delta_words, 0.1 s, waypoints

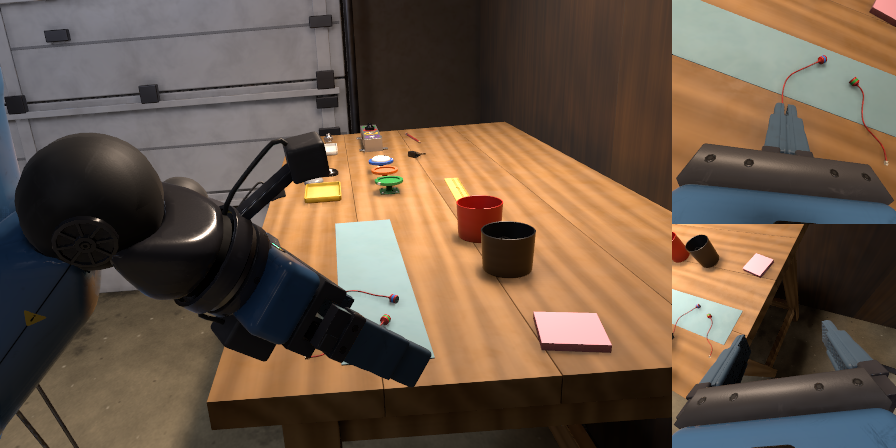R 7 225 384, 67 64 38, 50 0 -87, 94. L -61 359 741, 72 68 16, 21 0 -98, 3. Camera 377, -3 33 94, 100 8 0

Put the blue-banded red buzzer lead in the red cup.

R right 1 tipaway 0 L right 57 up 46 near 15 tipleft 1 close 3
